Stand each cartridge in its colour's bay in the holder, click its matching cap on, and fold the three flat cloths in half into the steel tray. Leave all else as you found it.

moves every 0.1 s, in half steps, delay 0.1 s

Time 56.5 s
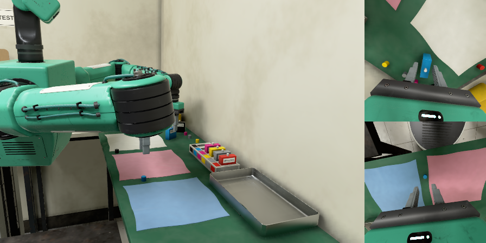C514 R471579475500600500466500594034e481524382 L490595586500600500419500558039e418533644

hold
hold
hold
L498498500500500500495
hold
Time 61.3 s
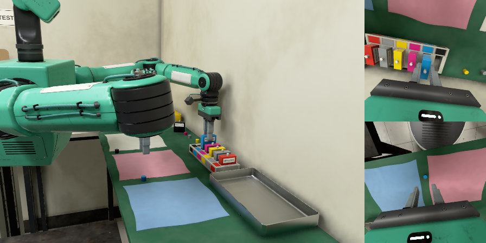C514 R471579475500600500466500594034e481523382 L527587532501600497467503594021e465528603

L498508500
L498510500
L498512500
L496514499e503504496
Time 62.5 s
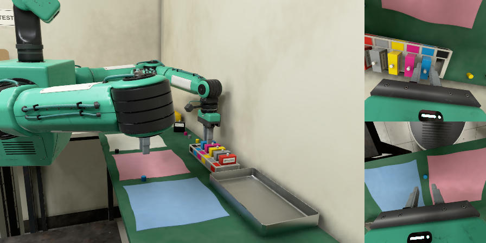C514 R471579475500600500466500594034e481524382 L527594532501600497467503594021e465531603

hold
hold
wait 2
L498490500
L498480500
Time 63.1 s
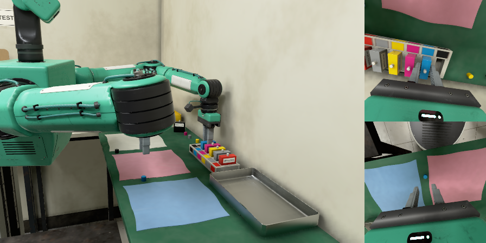C514 R471579475500600500466500594034e481524382 L527593532501600497467503594026e465530603

L498466500
L495454503
L491448517500502500500
L487454534500506500503
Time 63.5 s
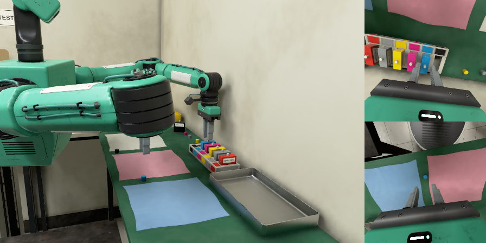C514 R471579475500600500466500594034e481524382 L526583534501600497468503595026e464527605

L476474563500508500500e467486545
L469490586500512500500
L465498598502514500500
L465500598502512502503
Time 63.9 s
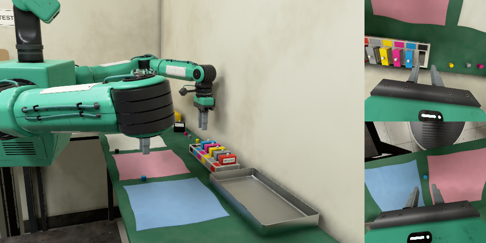C514 R471579475500600500466500594034e481524382 L521581550501600497475503597029e454525618

L465498596502512502500
L465498594502514500500e441504556
L465498596502514500500e437500553
L465498596500512500504
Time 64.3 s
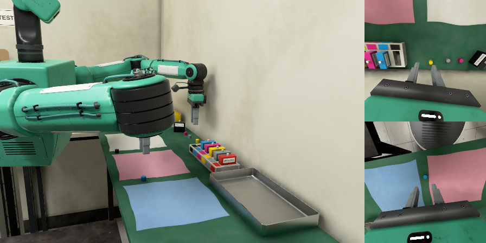C514 R471579475500600500466500594034e481524382 L514581572500600498485502599032e440527631

L465498594500512500500
L465498594502514500500
L465498596502514502500
L465498596502514502503e441506531
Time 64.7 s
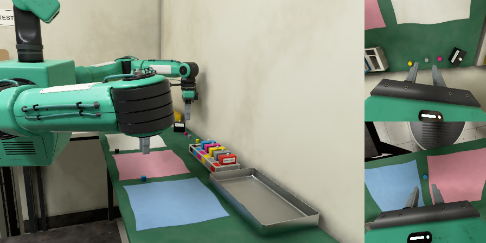C514 R471579475500600500466500594034e481524382 L506581593500600498495502600036e425529640

L465498594502512500500e441502527
L466500590502512500500
L473512571502510500500
L483524546502506500500
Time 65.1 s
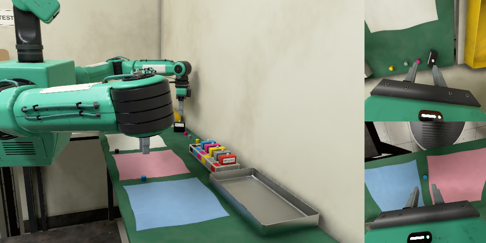C514 R471579475500600500466500594034e481524382 L499582612500600499504501600039e413531646

L491524521
L497516506
L498506498
hold
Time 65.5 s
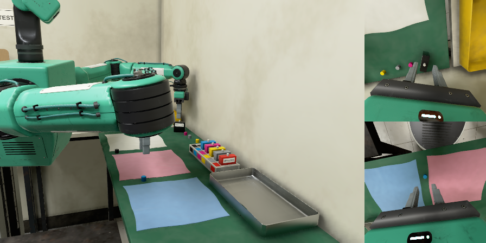C514 R471579475500600500466500594034e481524382 L498587615499600500505500600039e411533647

L498498498
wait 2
L498502498
L501508496500502498500
L501518496
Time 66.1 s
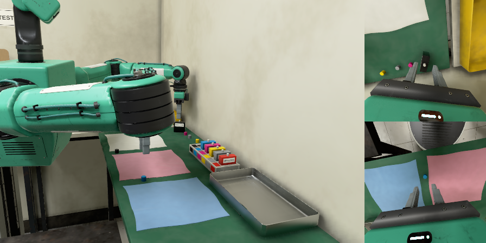C514 R471579475500600500466500594034e481524382 L499587615500600500505500600039e411533647

L501524496
L500526498
L500526498
L498518498
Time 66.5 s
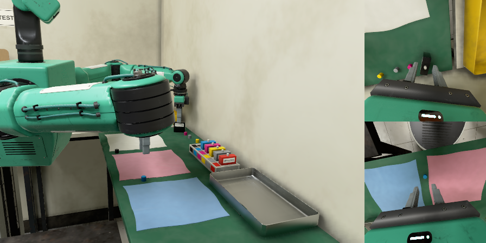C514 R471579475500600500466500594034e481524382 L499593615500600500506500600039e411535647

L498510498
hold
hold
hold
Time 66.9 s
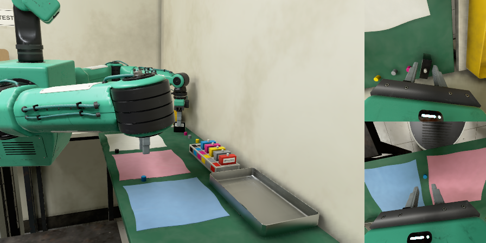C514 R471579475500600500466500594034e481524382 L499595615500600500506500600039e411535647

hold
hold
L499496496
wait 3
L498498498500500500495
hold
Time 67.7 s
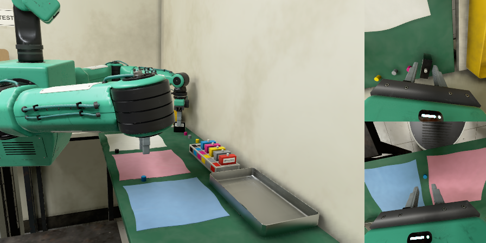C514 R471579475500600500466500594034e481524382 L499595614500600500506500600039e411535647

L498498500500500500495
hold
L498498498500500500495
hold
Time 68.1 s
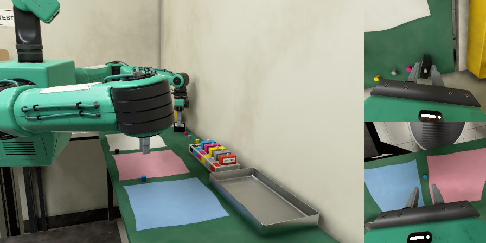C514 R471579475500600500466500594034e481524382 L499595615500600500506500600026e411535647

L498496498500500500495
hold
L498498498500500500495
L498498498
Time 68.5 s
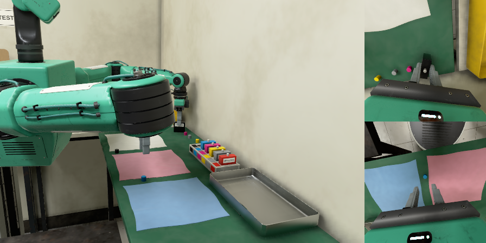C514 R471579475500600500466500594034e481524382 L499595615500600500506500600022e411535647

hold
hold
L498486498
L498472498
L498450498e502482498
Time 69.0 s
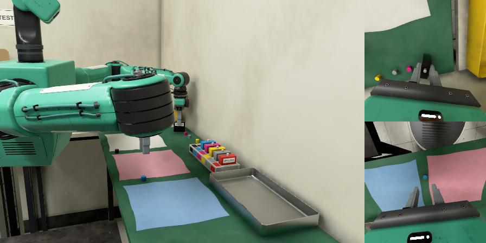C514 R471579475500600500466500594034e481524382 L499593614500600500506500600021e411535647

L498434498e502478498
L499422496e509476495
L500424488
L513446457500494500500
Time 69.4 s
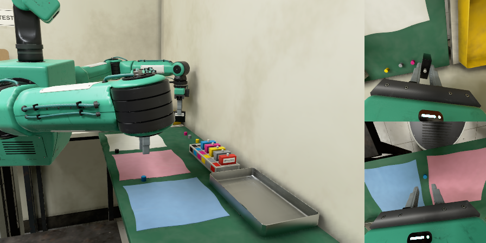C514 R471579475500600500466500594034e481524382 L499578613500600499506501600021e412530646

L523470427500488500500
L528488407500486500500
L531496404500484500500e563486469
L531498404500484500500e566482464
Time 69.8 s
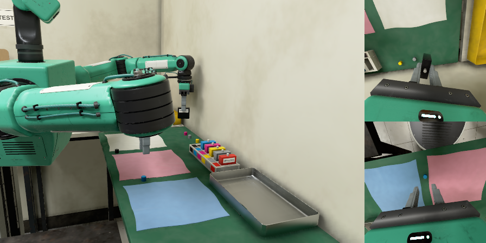C514 R471579475500600500466500594034e481524382 L506574596500600499496501600021e424527641

L529496403498486498500
L529498403498486498500
L531498404498484500500
L531498404498484500500
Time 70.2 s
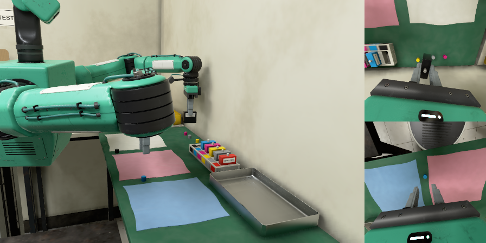C514 R471579475500600500466500594034e481524382 L513574575500600498484502599021e438525632

L529498403498484500500e565488445
L529498405498484500500
L529498405500486498500
L530502408500486498500
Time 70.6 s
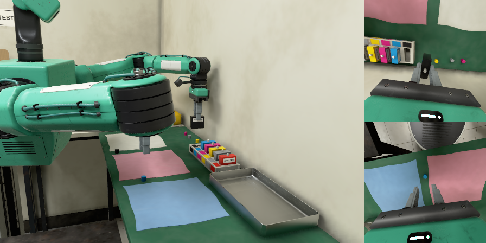C514 R471579475500600500466500594034e482523382 L520575554500600498473502596021e452523619

L527506415498486500500
L517522444e535506457
L506536477
L498540498498498498500
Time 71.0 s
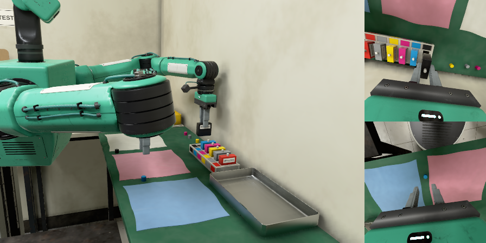C514 R471579474500600500466500594034e482524382 L524579541500600497467503594021e460524610

L498538502
L498530502
L498518500
hold
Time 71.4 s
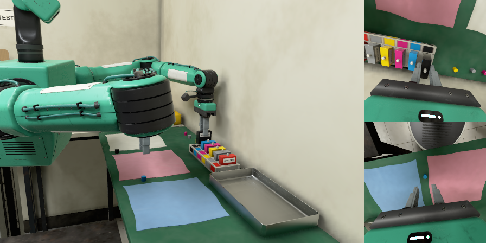C514 R471579475500600500466500594034e481524382 L524587541501600497466503594021e460527611

L498500500
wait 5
L498498502
hold
hold
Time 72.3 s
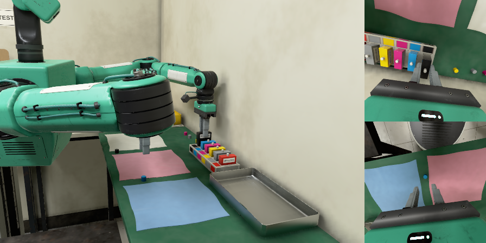C514 R471579475500600500466500594034e481524382 L524587542501600497466503594021e460528611

hold
hold
L500498500
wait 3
L500500500
hold
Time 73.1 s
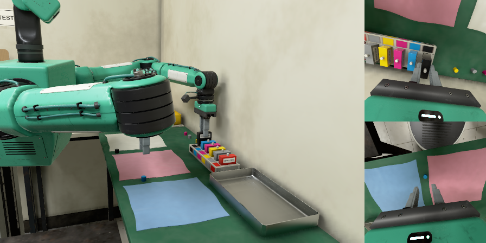C514 R471579475500600500466500594034e481524382 L524587542501600497466503594021e460528611

L500502498
L498504498
L498506500
L498508500
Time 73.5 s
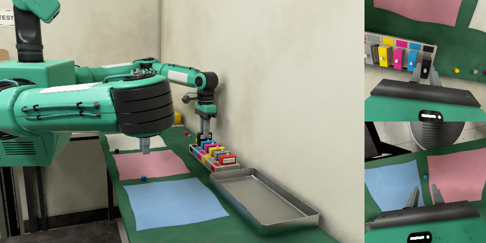C514 R471579475500600500466500594034e481524382 L525588541501600497466503594021e460528611

L498512500
L498516500
L498516500
L498514500
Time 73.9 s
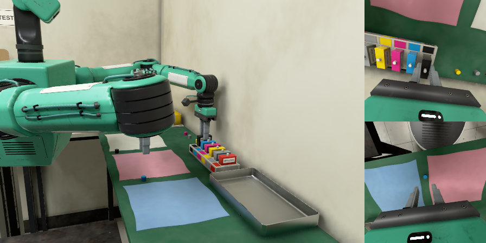C514 R471579475500600500466500594034e481524382 L525592541501600497466503594021e460530611

L498510500
L498506500
hold
hold
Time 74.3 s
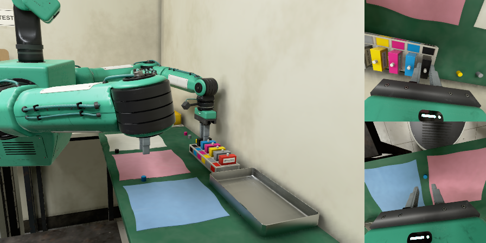C514 R471579475500600500466500594034e481524382 L525594541501600497466503594021e460531611

L498498500500500500510
L498498500500500500505
hold
hold
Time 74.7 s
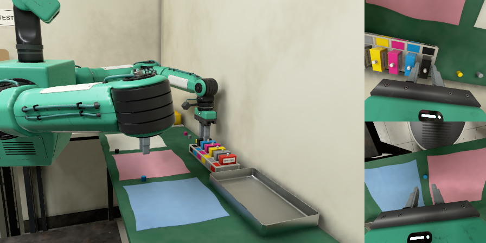C514 R471579475500600500466500594034e481524382 L525594541500600497466503594026e460531611

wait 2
L498490500
L498480500e503486494
L498466500
L497458504
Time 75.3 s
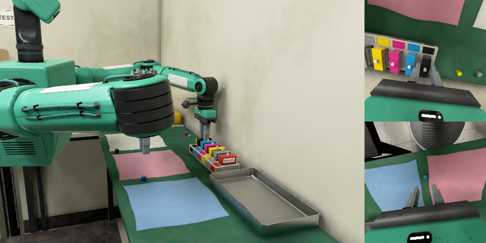C514 R471579475500600500466500594034e481524382 L525591541501600497466503594026e460529611

L493460529503500496500
L489470557505500493503
L486484579505500491500
L484496591505502491500e449494555
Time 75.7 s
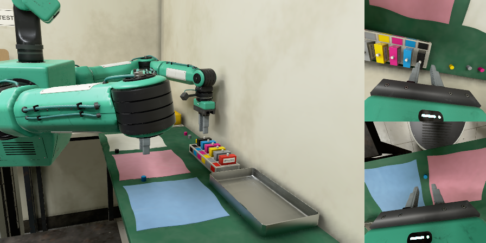C514 R471579475500600500466500594034e481524382 L523584550504600499466502594029e454526618

L483504597508502489500
L484508591508500489500
L488524565505500493500
L492540537503500496500
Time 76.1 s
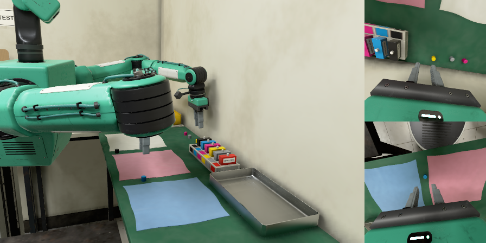C514 R471579475500600500466500594034e481524382 L520585570512599504467500594029e442527629

L496546516502500498500
L497542506
L498528500
L498518498
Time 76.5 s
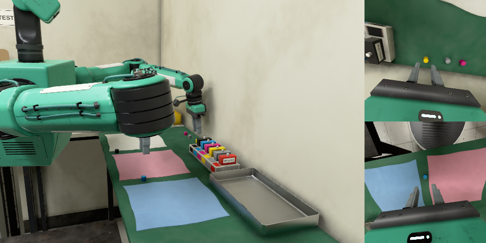C514 R471579475500600500466500594034e481524382 L520596573513599505467499594029e441531630

hold
hold
hold
L498498500
hold
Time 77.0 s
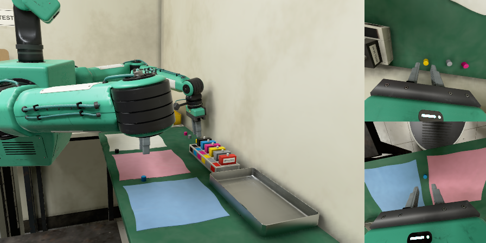C514 R471579475500600500466500594034e481524382 L520597573513599505467499594029e442532630

L498502500
L498508500
L500516502
L500522502498500500500e502506498
L498524500
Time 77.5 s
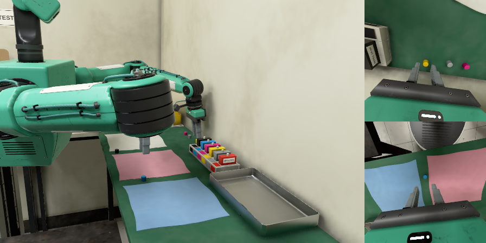C514 R471579475500600500466500594034e481524382 L520600574513599505467500594029e442533630

L498520500
L498516500
L500508500
L498502498
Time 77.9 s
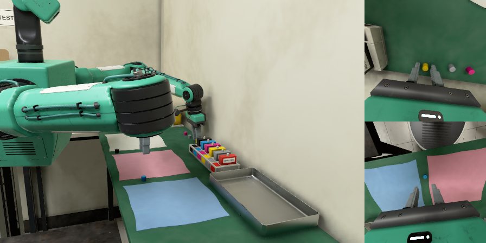C514 R471579475500600500466500594034e481524382 L520604574513599504467500594029e442535630

hold
hold
hold
L500498500500500500491
hold
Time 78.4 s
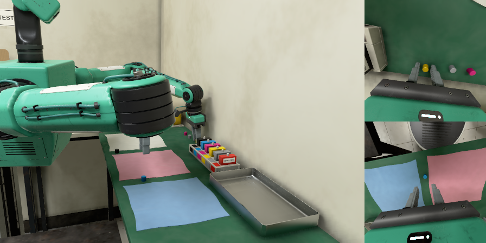C514 R471579475500600500466500594034e481524382 L520604574513599504467500594020e442535630

L498498500500500500491
hold
L498498500500500500493
hold
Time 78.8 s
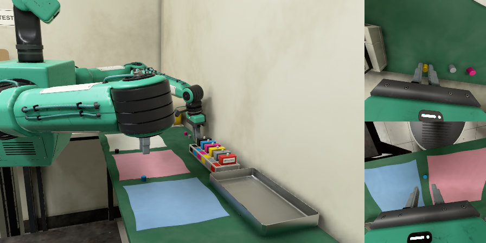C514 R471579475500600500466500594034e481524382 L520604574513599504467500594015e442535630

hold
L498498498
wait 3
L498486500
L498470500
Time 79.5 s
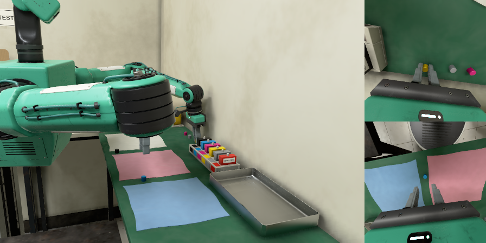C514 R471579475500600500466500594034e481524382 L520604574513599504467500594015e442534630

L498448500
L498430498
L499420496e501464496
L500420490
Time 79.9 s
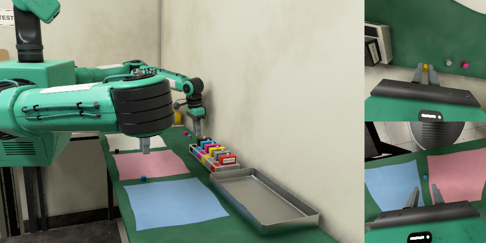C514 R471579475500600500466500594034e481524382 L520592574513599504467501594015e441529631

L506438462
L515462431
L522480412
L523494404e557492442
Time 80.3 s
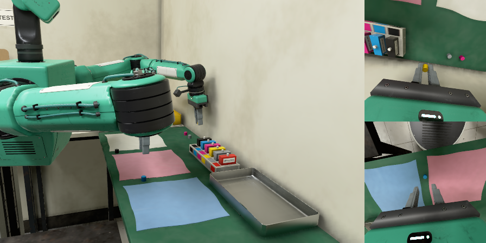C514 R471579475500600500466500594034e481524382 L522581563513599504467500594015e449525623

L521498404498500498500e556492438
L523498404e555494434
L523498404e553496429
L521498404
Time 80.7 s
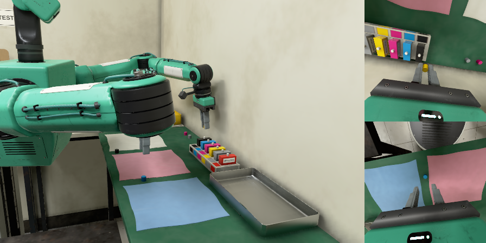C514 R471579475500600500466500594034e481524382 L528581540513599503467501594015e461523609

L521498404498500500500
L523500404
L522504412498500498500e538504425
L516512424e530506434
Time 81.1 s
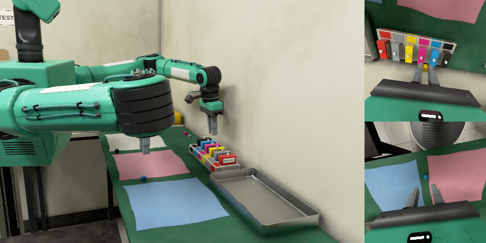C514 R471579475500600500466500594034e481524382 L533581521513599503467502594015e470523592

L509520455e518512460
L502526486
L500522502
L498514502
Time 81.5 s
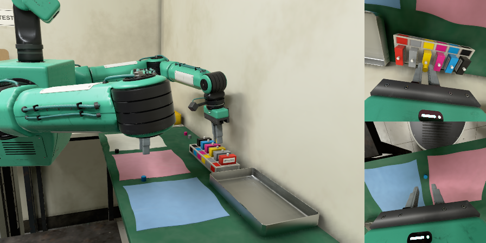C514 R471579474500600500466500594034e482524382 L535586513513599503467502594015e473526587

hold
hold
L498498502
hold
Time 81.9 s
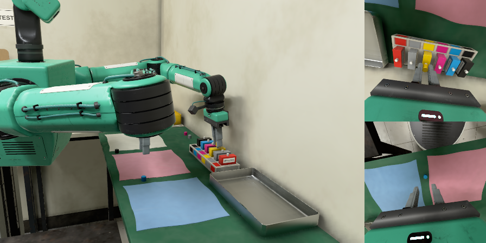C514 R471579475500600500466500594034e481524382 L535587513514599502467502594015e473526587

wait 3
L498500502
L498502502
L498504502
L498506502
L498510502
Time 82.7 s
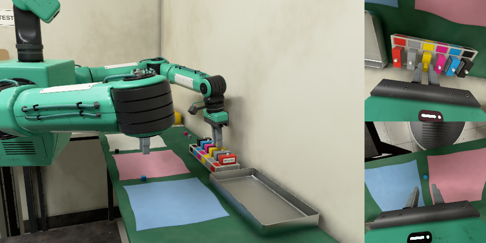C514 R471579475500600500466500594034e481523382 L535588513514599502467502594015e473526588

L498514500
L498516500
L498518502
hold
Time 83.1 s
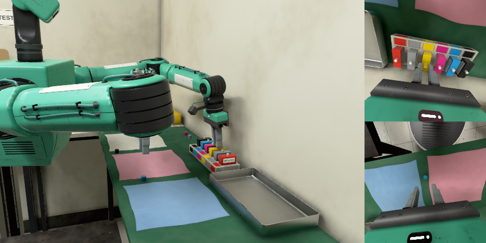C514 R471579475500600500466500594034e482524382 L535588513514599502467503594015e473527588

L498518502
hold
hold
L498516502
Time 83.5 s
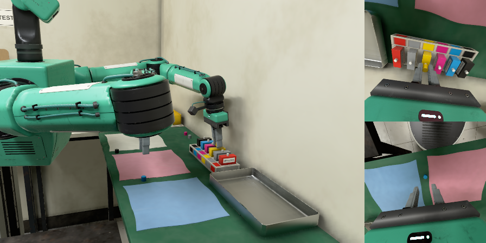C514 R471579475500600500466500594034e482524382 L535588513514599502467503594015e473527588

L498514502
L498508502
L498504500
L498500500
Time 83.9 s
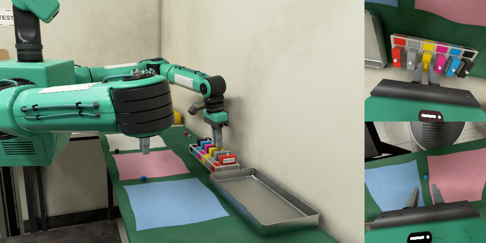C514 R471579475500600500466500594034e481524382 L535588513514599502467502594015e473527587

L496496501
hold
L496494499
hold
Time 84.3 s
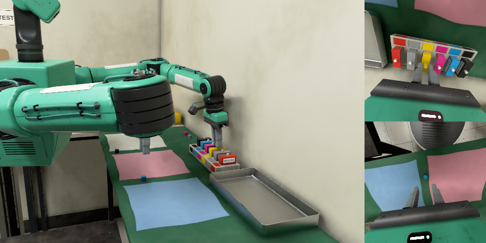C514 R471579475500600500466500594034e481523382 L535588514514599502467502594015e473527588

hold
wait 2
L498500500500500498500
L498498500501500494500
L498498502501500492500
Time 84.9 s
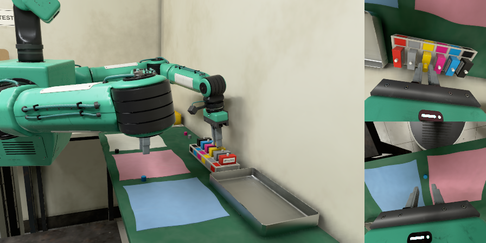C514 R471579475500600500466500594034e481523382 L535587513515599503467502594015e472526588

hold
L500500500500500498500
L500498500500500498500
L498498500
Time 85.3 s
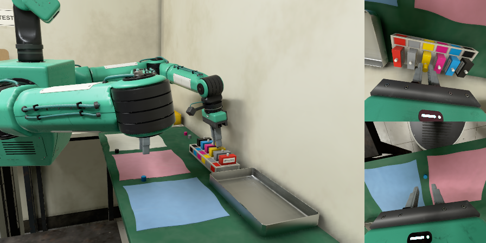C514 R471579475500600500466500594034e481523382 L535588513518598503467503594015e472526588

hold
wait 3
L496500499
L496502499
L498504500
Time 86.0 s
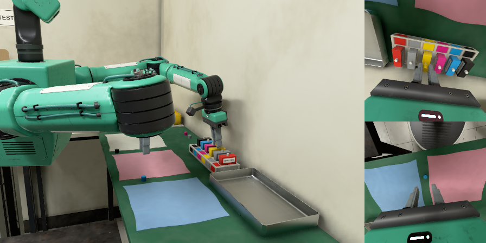C514 R471579475500600500466500594034e481523382 L535588513518598503467503594015e472526588

L498504502
hold
L498504502
hold
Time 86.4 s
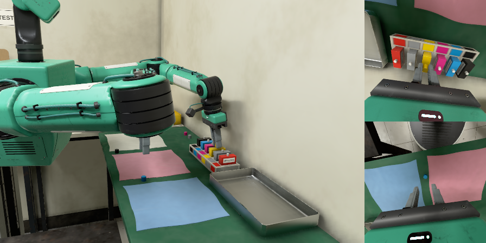C514 R471579475500600500466500594034e481524382 L535589513518598503467503594015e472527588

L498498500
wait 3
L498500500
L498502500
L498504502
